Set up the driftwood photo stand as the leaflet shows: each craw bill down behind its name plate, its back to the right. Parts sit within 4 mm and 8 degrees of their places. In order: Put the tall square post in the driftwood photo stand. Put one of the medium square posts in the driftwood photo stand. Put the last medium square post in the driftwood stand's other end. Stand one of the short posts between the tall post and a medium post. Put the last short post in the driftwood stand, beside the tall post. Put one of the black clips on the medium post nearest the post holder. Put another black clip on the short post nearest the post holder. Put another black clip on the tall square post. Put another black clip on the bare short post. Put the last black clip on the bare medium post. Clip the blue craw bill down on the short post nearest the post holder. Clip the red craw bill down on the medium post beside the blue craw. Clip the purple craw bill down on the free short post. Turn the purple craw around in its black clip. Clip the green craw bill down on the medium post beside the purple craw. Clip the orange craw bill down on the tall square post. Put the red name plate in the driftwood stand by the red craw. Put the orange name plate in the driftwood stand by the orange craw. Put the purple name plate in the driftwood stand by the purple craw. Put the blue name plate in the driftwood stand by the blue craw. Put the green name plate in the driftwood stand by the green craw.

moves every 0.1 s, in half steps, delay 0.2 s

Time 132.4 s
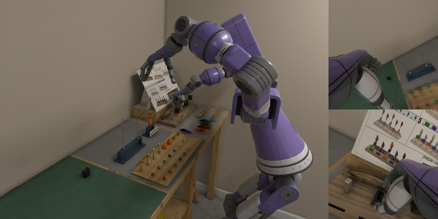C523 R526653635492598484414501551024t515520625i515574626m506544574r490540565e625589639 L494564476500600500594500466096t515512623i521394624m504394625r487393622e563544415

R569450452503520486500
R573454450502520485500
R573458450502520485500
R574460449502520485500
R569464452502520485500
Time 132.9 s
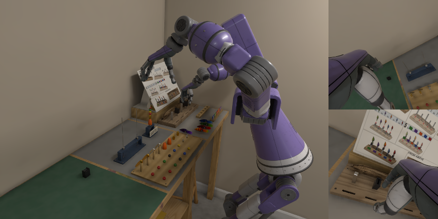C523 R543640624500599488425509565024t515520625i515574626m506544574r490540566e634589638 L494564476500600500594500466096t515512623i521394624m504394625r487393622e563544415

R562470459501518486500
R550476466502514487500
R539482472501510490500
R522490482
R508496493
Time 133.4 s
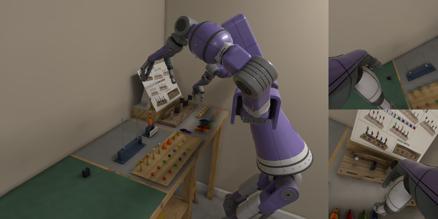C523 R559632613509599489437514576024t515520625i515574626m506544574r490540566e636588637 L494564476500600500594500466096t515512623i521394624m504394625r487393622e563544415

hold
hold
hold
B501503504
B504507511
